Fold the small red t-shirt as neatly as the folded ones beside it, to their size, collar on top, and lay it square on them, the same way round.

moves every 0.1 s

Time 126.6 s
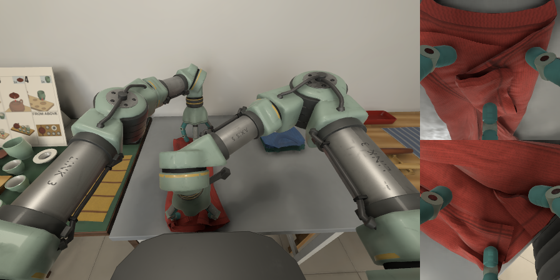C542 R488611312500597524501524403087t500450647i544525647m454528647e549539328 L485611377501598480584510554077t500548647i541479647m460477647e454546325

R500482499500501500500m502498500 L500482497t500499499
R501485500499503501500 L499485497501502499500
R502488501497505502500m502498500 L498488497502504497500
R505489503495507504500 L494490496504507496500
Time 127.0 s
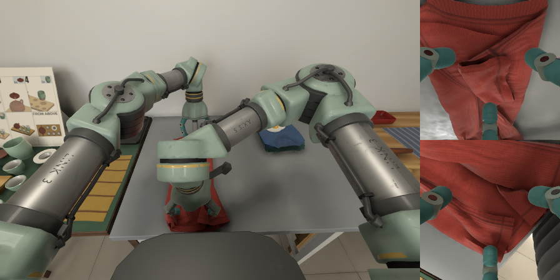C542 R493607307499597523499523403085t500450647i543525647m456526647e555537323 L490607372501598481585509553077t500547646i540477647m460477647e457544320

R508490505494509505500 L491491495505509495500
R513491508493510506500 L487491495506510494500
R518491511493511506500 L483491494506510494500
R523491515493511506500 L479492494506510494500
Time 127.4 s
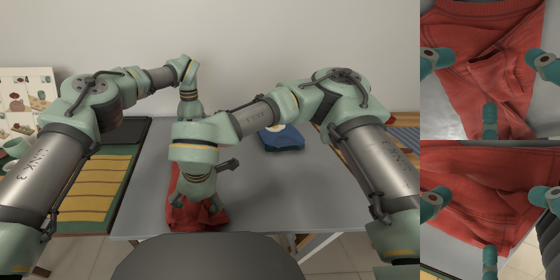C542 R496604309496599517488516402084t500450647i543525647m456525647e563539323 L486605371505599486590502544077t500547646i540477647m460477647e446541320

R527492518493512506500 L475493493506510494500
R531493521493512506500 L471493493506510494500
R534493523493512507500 L467493492506511494500
R538493525493511507500 L464494492506511494500
